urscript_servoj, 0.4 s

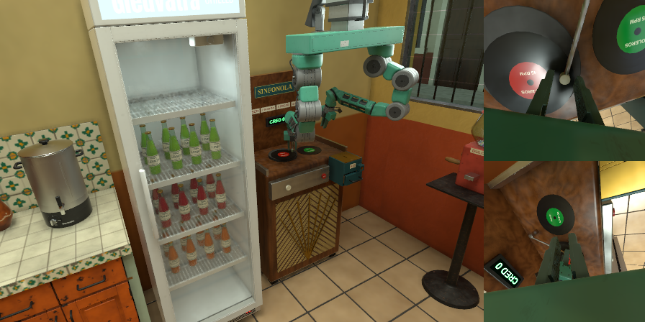R joints -21 -66 58 111 141 103 81, 307 -148 1120, 34 0 -94, -94 4 -34, 16. L joints -26 -17 36 73 152 98 140, 410 27 968, 14 -10 -98, -59 -81 0, 36. Torso joints 546. Base. Camera -1192 1178 1760, 83 -39 -40, -45 -89 -7
servoj([-0.3736, -1.1450, 1.0095, 1.9433, 2.4559, 1.7957, 1.4111]) # right
rq_move(215) # right
servoj([-0.4558, -0.2930, 0.6251, 1.2686, 2.6463, 1.7169, 2.4370]) # left
rq_move(168) # left
set_torso([0.546])
set_base([0.000, 0.000, 0.0000])

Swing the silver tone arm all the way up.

servoj([-0.4576, -0.2672, 0.5937, 1.2364, 2.6693, 1.6648, 2.4599]) # left
set_base([0.000, 0.000, -0.0001])
